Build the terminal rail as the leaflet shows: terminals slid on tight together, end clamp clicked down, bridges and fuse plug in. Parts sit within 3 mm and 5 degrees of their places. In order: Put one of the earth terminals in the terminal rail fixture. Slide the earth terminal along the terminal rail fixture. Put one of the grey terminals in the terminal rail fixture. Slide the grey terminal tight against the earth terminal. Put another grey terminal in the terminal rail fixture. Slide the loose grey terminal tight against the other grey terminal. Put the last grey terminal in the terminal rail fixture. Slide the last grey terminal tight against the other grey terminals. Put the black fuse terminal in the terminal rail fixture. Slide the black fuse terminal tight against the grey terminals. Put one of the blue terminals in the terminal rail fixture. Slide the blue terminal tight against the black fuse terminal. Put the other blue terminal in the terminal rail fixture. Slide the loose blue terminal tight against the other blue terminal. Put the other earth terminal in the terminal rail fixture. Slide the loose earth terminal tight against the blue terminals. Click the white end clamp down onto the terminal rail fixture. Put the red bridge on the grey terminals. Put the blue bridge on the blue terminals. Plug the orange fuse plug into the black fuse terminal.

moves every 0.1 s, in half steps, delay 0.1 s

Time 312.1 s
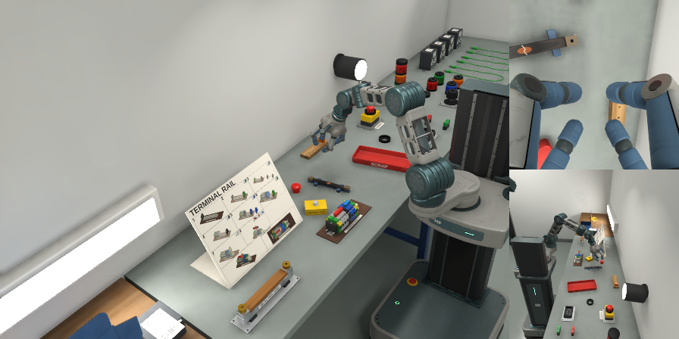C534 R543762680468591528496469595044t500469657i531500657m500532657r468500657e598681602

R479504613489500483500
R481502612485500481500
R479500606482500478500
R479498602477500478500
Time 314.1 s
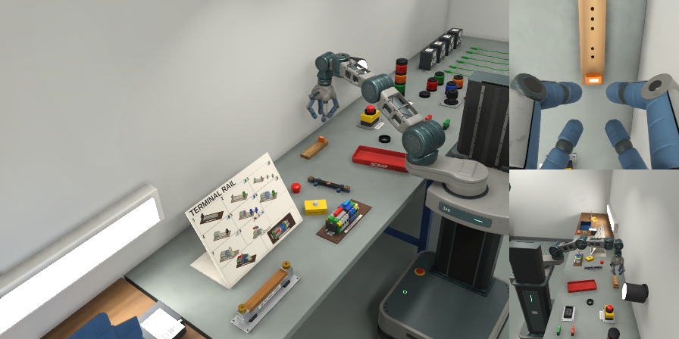C534 R550762737493600506492493599044t500469657i531500657m500532657r468500657e597705675

hold
R504534507 B499500500
R506570515499500498500
R499586512
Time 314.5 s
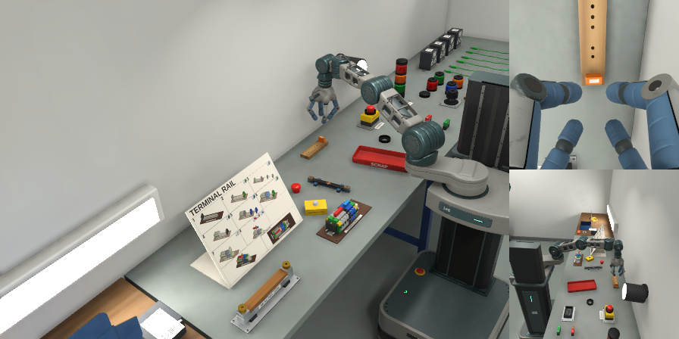C534 R550769738493600506492494599044t500469657i531500657m500532657r468500657e596710675

R496584509
R497578506
R497570506
R496558505
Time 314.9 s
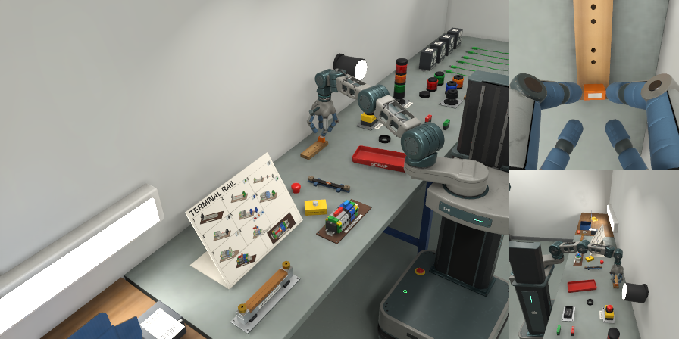C534 R550786739494600506491494599044t500469657i531500657m500532657r468500657e593718675

R496544502
R498524501
hold
hold
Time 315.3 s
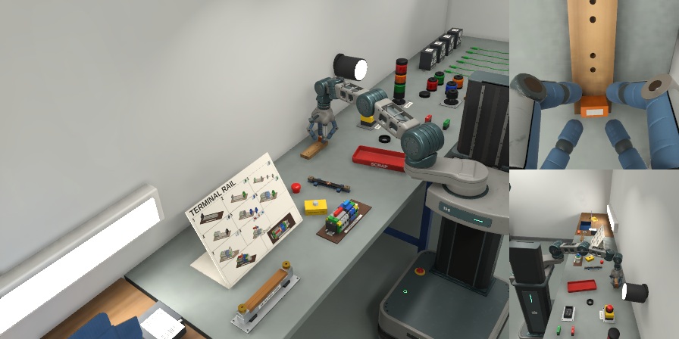C534 R549792740494600506491494599044t500469657i531500657m500532657r468500657e593721676

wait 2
Rt500505500i495500500m500494500r506500500
Rt500509500m500490500r510500500
Rt500504500m500495500r505500500
Rt500504500i495500500m500495500r505500500
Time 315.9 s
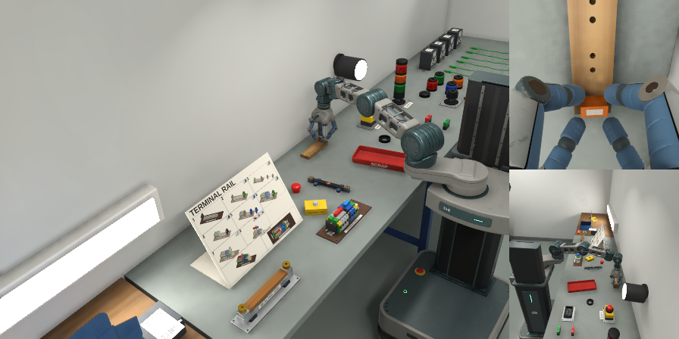C534 R549792740494600506491494599031t500475657i527500657m500525657r475500657e593720675

Rt500503500i495500500m500497500r503500500
Rt500501499i498500499m500498499r502500499
Rt500506498i491500496m500490496r510500496
Rt500503499i495500498m500495498r505500498
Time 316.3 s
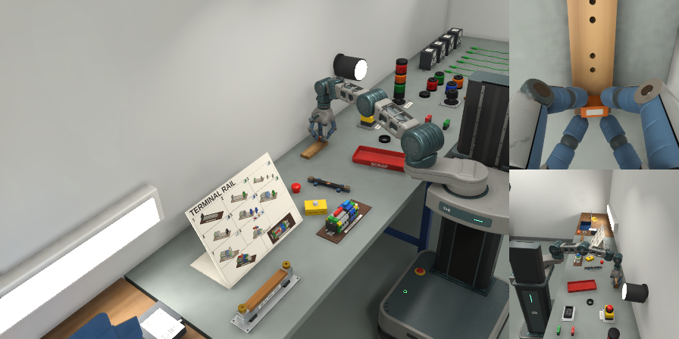C534 R549792740494600506491494599025t500478656i523500656m500522657r478500657e593720675

Rt500509497i487500495m500487495r513500495
Rt500513494i479500490m500480490r520500490
Rt500514493i478500489m500479489r521500489
Ri480500489r519500489
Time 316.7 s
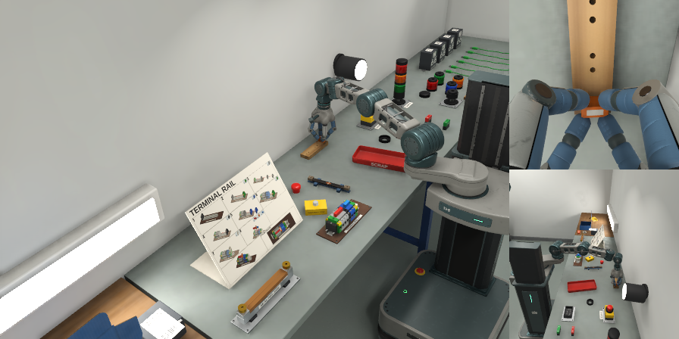C534 R549792740494600506491494599020t500480656i520500656m500519656r481500656e593720675

Rt500511494i482500490m500482490r518500490
Rt500511495i483500491r517500491
hold
R501496497t500512494i481500490m500481490r518500490
R505474493
R509448484
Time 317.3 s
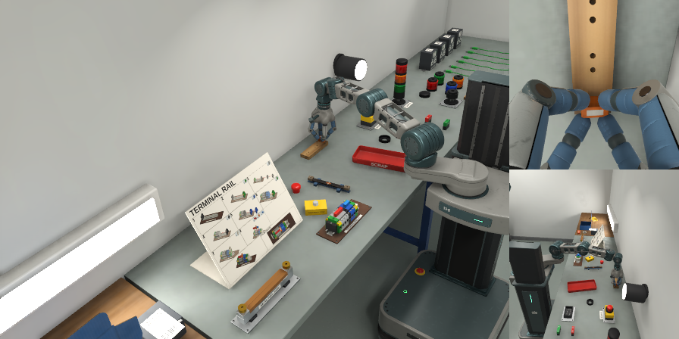C534 R549790739494600506491493599020t500480656i520500656m500519656r481500656e593719675

R517434459
R520434431501500502500
R517440409509500509500
R515450397517500516500e532404360
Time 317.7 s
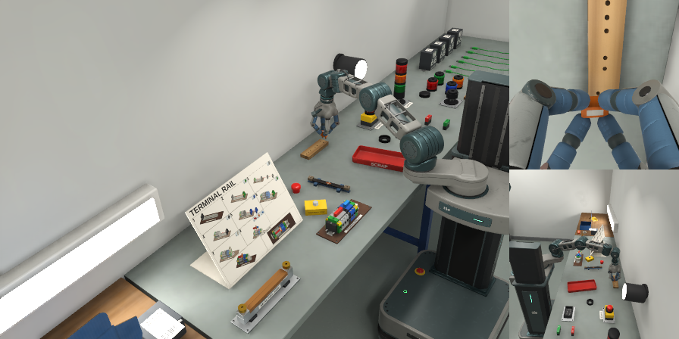C534 R552778729492599508491492599020t500480656i520500656m500519656r481500656e596704659

R513460389520500521500
R513468389518500522500
R511474388516500521500
R506476388512500518500
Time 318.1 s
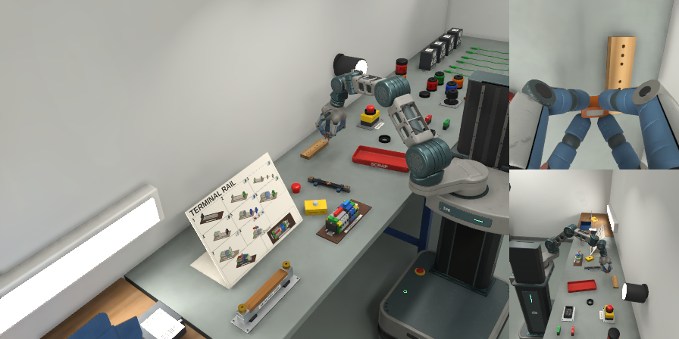C534 R554770706476595522494476597020t500480656i520500656m500519656r481500656e606687629

R503478387507500517500
R503480387503500514500
R503480387499498512500
R502480388496498509500
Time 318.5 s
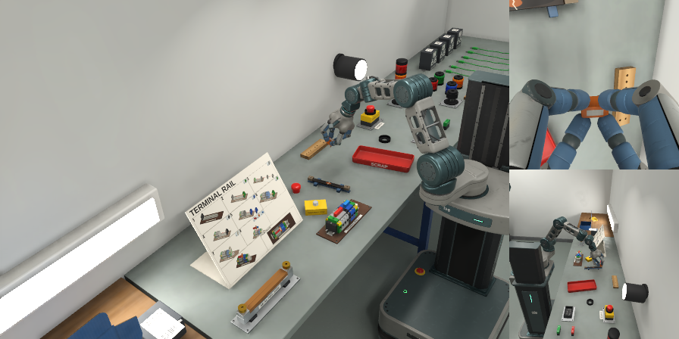C534 R555764679463589527497470595020t500480656i520500656m500519656r481500656e616678607

R501484391494498506500
R500484389492498502500
R499484387489498497500
R500486389487498493500
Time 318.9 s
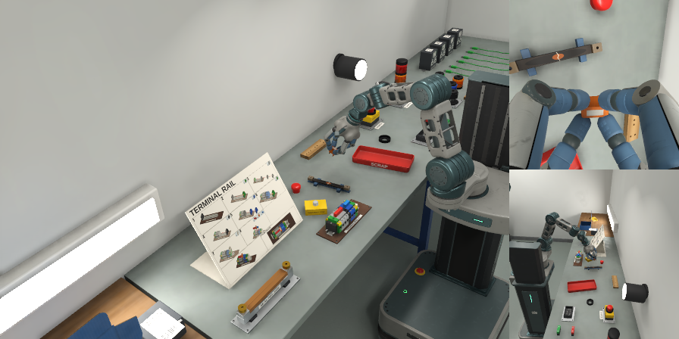C534 R555761658460589523497474597020t500480656i520500656m500519656r481500656e624673592

R498488390485498490500
R497488388485500485500
R497490388487500480500
R494492387487498475500
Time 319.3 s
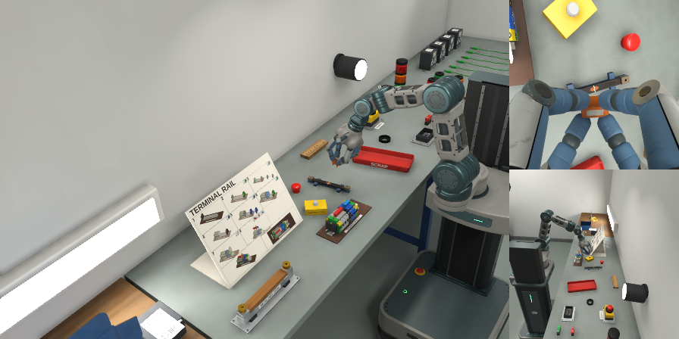C534 R555759634468594514495484599020t500480656i520500656m500519656r481500656e628671582

R494498387488500470500
R494504390491500466500
R494518390495500473500
R497534400498500483500
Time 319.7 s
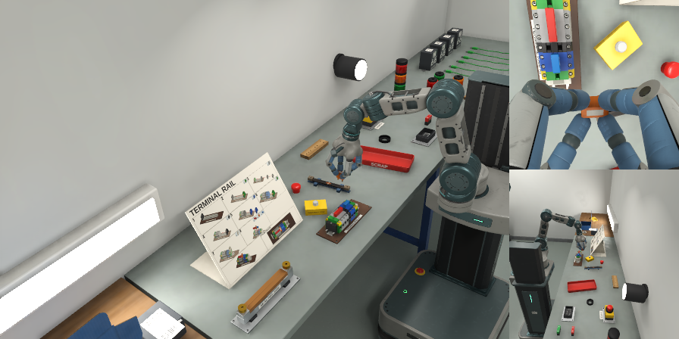C534 R554760607490599507492493599020t500480656i520500656m500519656r481500656e624672576

R501550429
R499558464
R498556488
R500544496
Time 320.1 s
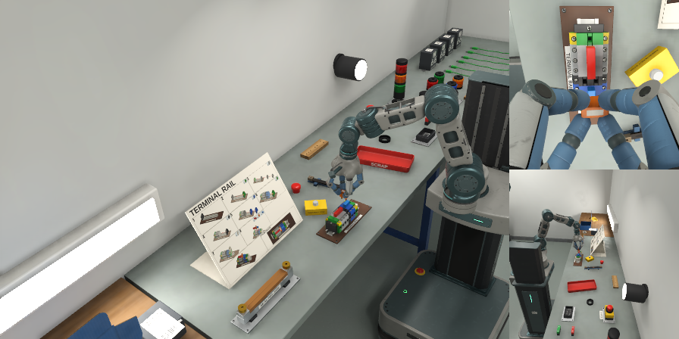C534 R554770597494600507492493599020t500480656i520500656m500519656r481500656e620674574

R502526499
hold
hold
R498498501
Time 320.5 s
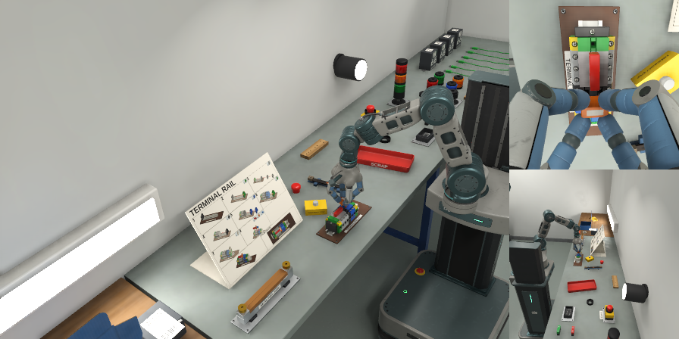C534 R554774597494600506492493599020t500480656i520500656m500519656r481500656e619675575

hold
R498504501
R496510502
R496514502500498500500
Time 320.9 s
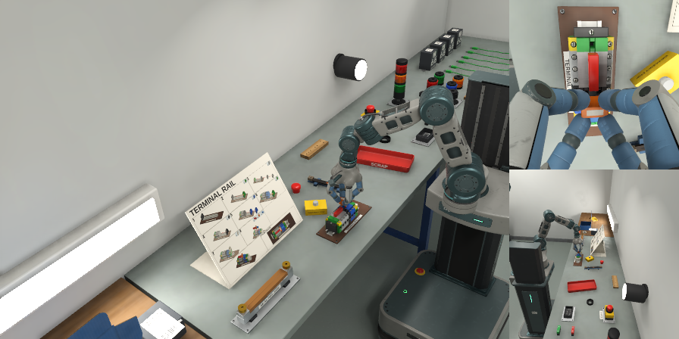C534 R554775597494600506492493599020t500480656i520500656m500519656r481500656e618675575

R496514502
R500516500
R500520500
R500522500
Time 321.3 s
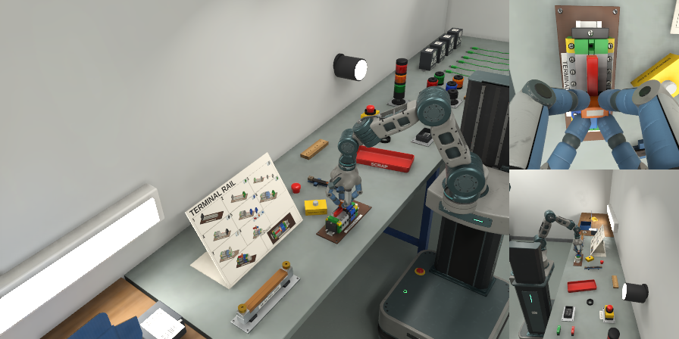C534 R553778597493600506491493599020t500481656i519500656m500519656r481500656e617676575

R500532500
R502534499i480500489m500480489
R502534499t500512494r519500490
hold
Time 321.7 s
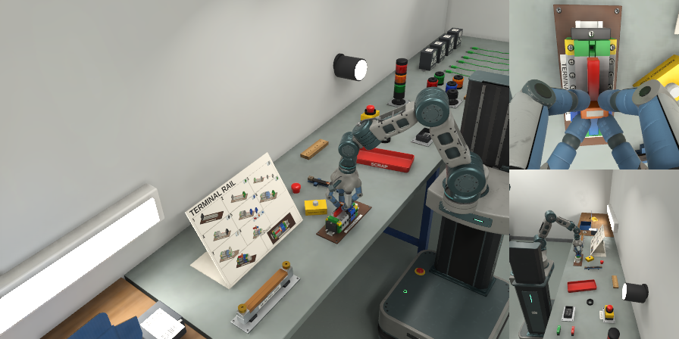C534 R554781597492599506491493599019t500481655i519500655m500518655r482500655e616676576

R500528500
hold
hold
R500514500t500506497i490500495m500490495r510500495
R498504501499500498500t500500501i500500501m500500501r499500500
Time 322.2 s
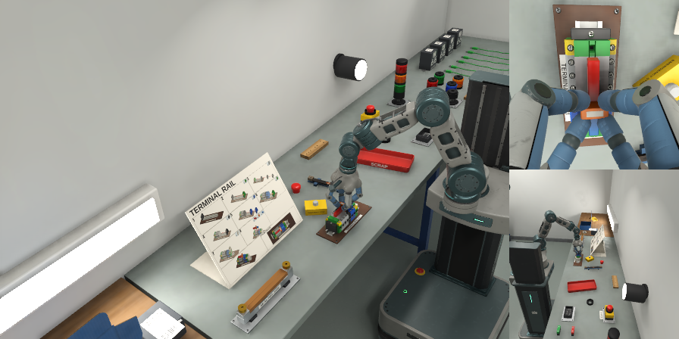C534 R554781597492599506491493599019t500481655i519500655m500518655r482500655e616676576

R498502501500500500500t500498500i502500500m500502500r498500500
Rt500496500i504500500m500504500r496500500
R500502500t500492500i508500500m500509500r492500500
Rt500490501i510500501m500511501r490500501
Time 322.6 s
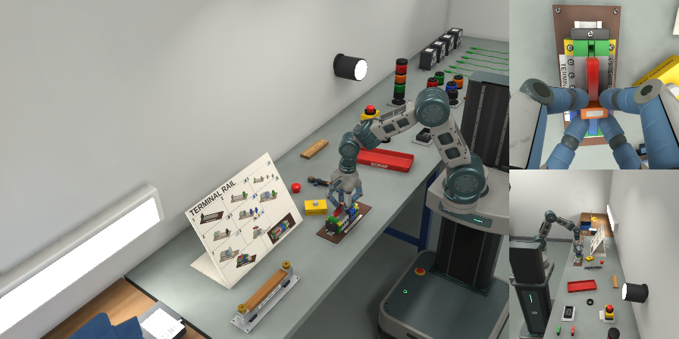C534 R553781597492600506491493599026t500477655i523500656m500522656r478500656e616676576

R500498500
Rt500496501m500504501r495500501
Rt500499501i502500501r498500501
hold
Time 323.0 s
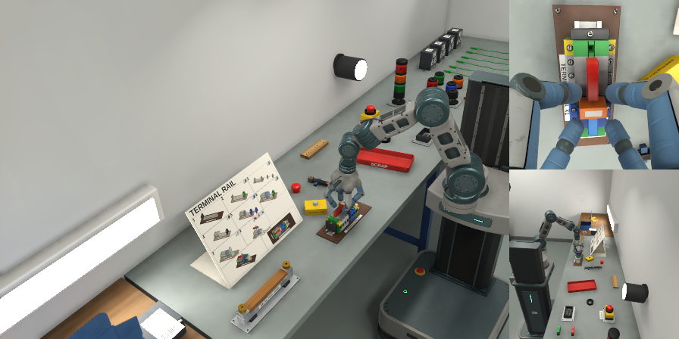C534 R553780597492600506491493599044t500468657i532500657m500531657r469500657e616676576

R500496500t500493501i508500501m500508501r492500501
R500476500t500481500i519500500m500520500r481500500
R502452499t500481500i519500500m500520500r480500500
R505434497500500504500r486500500
R508424494500500509500
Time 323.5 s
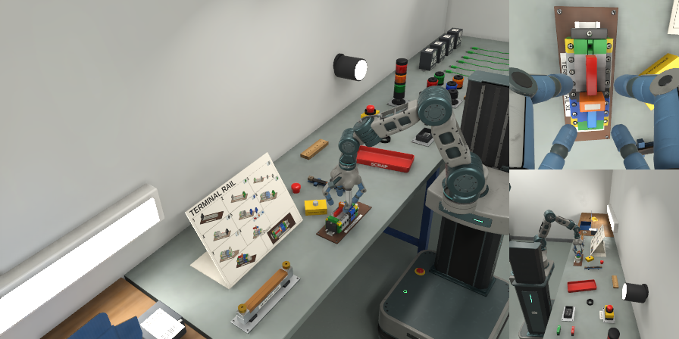C534 R554774597492599506491493599079t500451658i548500658m500548658r452500658e621674574

R517416484499500512500
R524416478499500514500
R524430481499500514500
R518448486499500512500
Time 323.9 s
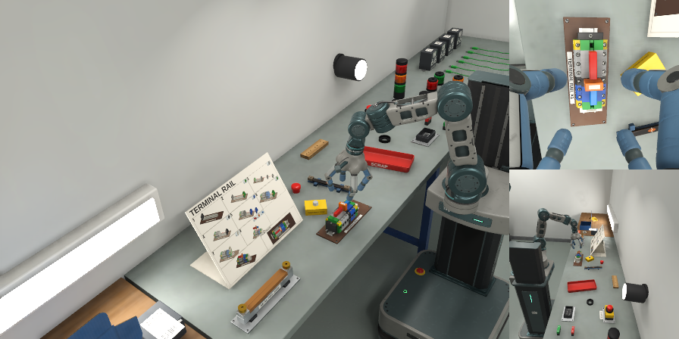C534 R558755593481598506491492599085t500448657i552500657m500552657r448500658e636670570

R508472494
hold
hold
hold
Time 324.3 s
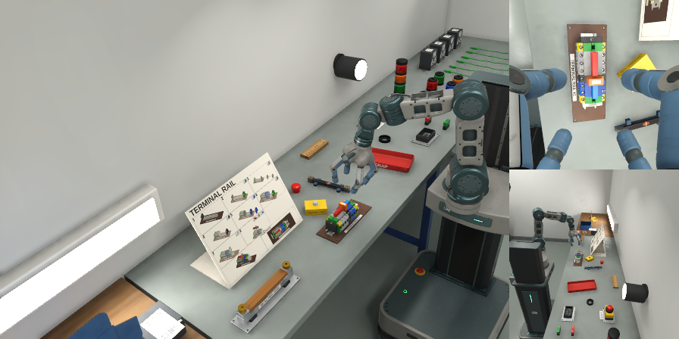C534 R559751592478597506492492599085t500448657i552500657m500552657r448500658e640669569

hold
hold
R500500500
hold
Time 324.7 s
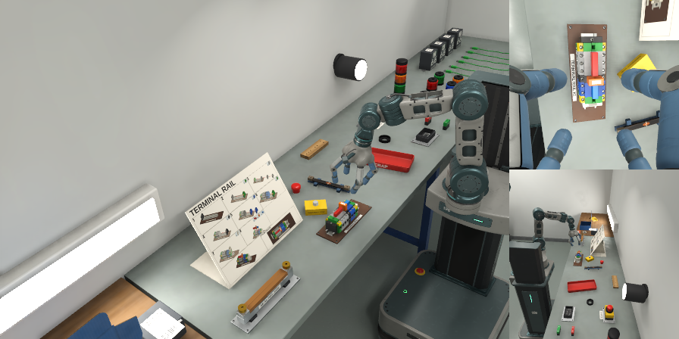C534 R559751592479597506492492599085t500448657i552500657m500552657r448500658e640669569

hold
hold
hold
hold
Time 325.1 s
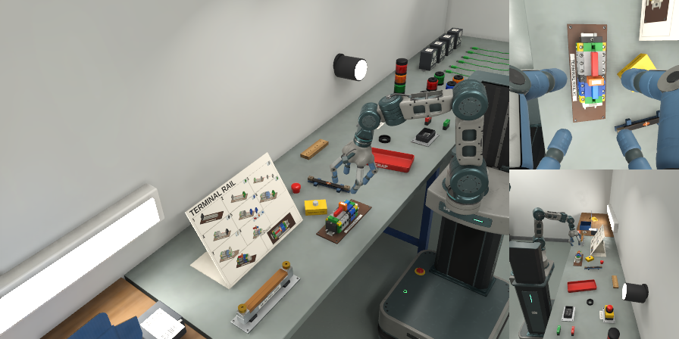C534 R559751592479598506492492599085t500448657i552500657m500552657r448500658e640669569

done
